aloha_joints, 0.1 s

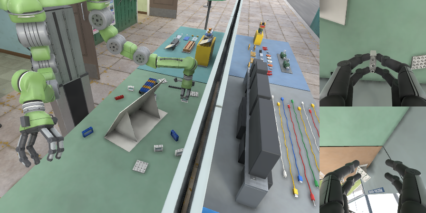R joints 32 -9 67 76 148 103 85, 562 -499 357, 63 -39 -67, 73 59 34, 60, tips 18 -38 146, 18 38 147, -18 38 147, -18 -38 147. L joints 24 29 30 35 38 -115 -58, 584 427 98, 0 1 -100, -32 95 1, 9, tips 19 13 144, 18 -12 144, -18 -13 144, -18 12 144. Torso joints 802. Base. Camera 1067 -619 880, -44 66 -61, 81 58 5
[0.427, 0.504, 0.521, 0.618, 0.658, -2.004, -1.014, 0.07, 0.019, 0.013, 0.144, 0.018, -0.012, 0.144, -0.018, -0.013, 0.144, -0.018, 0.012, 0.144, 0.563, -0.162, 1.164, 1.329, 2.582, 1.801, 1.487, 0.48, 0.018, -0.038, 0.146, 0.018, 0.038, 0.147, -0.018, 0.038, 0.147, -0.018, -0.038, 0.147, 0.802, 0.000, 0.000, 0.000]

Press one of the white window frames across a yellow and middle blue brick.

[0.428, 0.512, 0.517, 0.611, 0.659, -2.005, -1.013, 0.00, 0.019, -0.014, 0.128, 0.018, 0.027, 0.117, -0.018, 0.026, 0.117, -0.018, -0.027, 0.117, 0.563, -0.161, 1.163, 1.329, 2.583, 1.801, 1.487, 0.48, 0.018, -0.038, 0.147, 0.018, 0.038, 0.147, -0.018, 0.038, 0.147, -0.018, -0.038, 0.147, 0.802, 0.000, 0.000, 0.000]
